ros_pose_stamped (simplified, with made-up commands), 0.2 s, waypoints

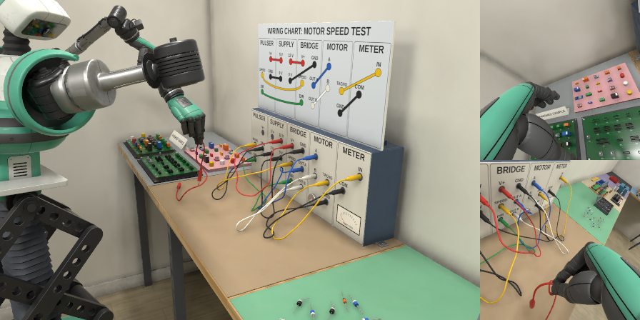R 410 -264 198, 18 -1 -98, -7 -100 0, 0, tips 14 43 125, 17 52 126, 6 45 63, -10 43 56, -22 42 51. L 511 113 353, 0 0 -100, -100 0 0, 96, tips 15 12 123, 21 -106 124, 4 -106 125, -13 -107 122, -28 -104 102. Base. Camera -320 -1164 510, 67 67 -31, 70 -71 -1
right_pose: {position: {x: 0.4098, y: -0.2644, z: 0.1977}, orientation: {x: 0.995, y: -0.033, z: 0.090, w: 0.001}}
right_gripper: {position: 0.0000}
right_thumb: {thumb_x: 0.0136, thumb_y: 0.0426, thumb_z: 0.1253}
right_index: {index_x: 0.0166, index_y: 0.0517, index_z: 0.1257}
right_middle: {middle_x: 0.0063, middle_y: 0.0448, middle_z: 0.0628}
right_ring: {ring_x: -0.0099, ring_y: 0.0430, ring_z: 0.0558}
right_little: {little_x: -0.0217, little_y: 0.0417, little_z: 0.0508}
left_pose: {position: {x: 0.5114, y: 0.1129, z: 0.3531}, orientation: {x: 0.707, y: -0.707, z: 0.002, w: 0.000}}
left_gripper: {position: 0.0960}
left_thumb: {thumb_x: 0.0151, thumb_y: 0.0120, thumb_z: 0.1231}
left_index: {index_x: 0.0211, index_y: -0.1057, index_z: 0.1242}
left_middle: {middle_x: 0.0040, middle_y: -0.1062, middle_z: 0.1253}
left_ring: {ring_x: -0.0125, ring_y: -0.1069, ring_z: 0.1216}
left_little: {little_x: -0.0281, little_y: -0.1044, little_z: 0.1022}
base: {forward: 0.0000, left: 0.0000, turn_left: 0.000}

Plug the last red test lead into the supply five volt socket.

right_pose: {position: {x: 0.4105, y: -0.2645, z: 0.1975}, orientation: {x: 0.996, y: -0.033, z: 0.088, w: 0.001}}
right_thumb: {thumb_x: 0.0167, thumb_y: 0.0631, thumb_z: 0.1176}
right_index: {index_x: 0.0204, index_y: 0.0312, index_z: 0.1169}
right_middle: {middle_x: 0.0063, middle_y: 0.0443, middle_z: 0.0631}
right_ring: {ring_x: -0.0102, ring_y: 0.0426, ring_z: 0.0560}
right_little: {little_x: -0.0213, little_y: 0.0417, little_z: 0.0507}
left_pose: {position: {x: 0.5119, y: 0.1128, z: 0.3532}, orientation: {x: 0.707, y: -0.707, z: 0.002, w: 0.000}}
